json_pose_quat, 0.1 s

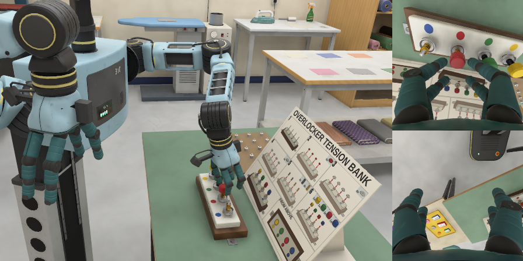R 260 -398 348, 0 0 -100, 0 100 0, 112, tips 19 -66 131, 19 66 131, -19 66 131, -19 -66 131. L 460 21 101, 21 16 -97, -62 79 0, 33, tips 19 24 131, 19 -25 131, -19 -23 130, -19 23 131. Base. Camera 578 -807 660, -23 87 -44, 96 28 5
{"right": {"position": [0.260, -0.398, 0.348], "rotation": [0.001, 0.000, -1.000, -0.001], "gripper": 0.112, "thumb": [0.019, -0.066, 0.131], "index": [0.019, 0.066, 0.131], "middle": [-0.019, 0.066, 0.131], "ring": [-0.019, -0.066, 0.131]}, "left": {"position": [0.460, 0.021, 0.101], "rotation": [0.124, -0.325, 0.937, 0.042], "gripper": 0.033, "thumb": [0.019, 0.024, 0.131], "index": [0.019, -0.025, 0.131], "middle": [-0.019, -0.023, 0.130], "ring": [-0.019, 0.023, 0.131]}, "base": [0.000, 0.000, 0.000]}

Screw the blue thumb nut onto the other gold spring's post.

{"right": {"rotation": [0.000, 0.000, -1.000, -0.001]}, "left": {"position": [0.460, 0.021, 0.113], "gripper": 0.034, "thumb": [0.019, 0.025, 0.131], "index": [0.019, -0.026, 0.131], "middle": [-0.019, -0.025, 0.131], "ring": [-0.019, 0.025, 0.131]}}
